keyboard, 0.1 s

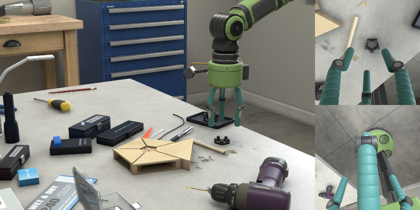R 615 117 1403, 0 100 0, 87 0 50, 102. L 159 366 1123, -1 100 0, 1 0 100, 60. Camera 1192, 0 28 96, 100 1 0

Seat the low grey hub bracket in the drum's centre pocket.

L> d3 f4 w1 q1
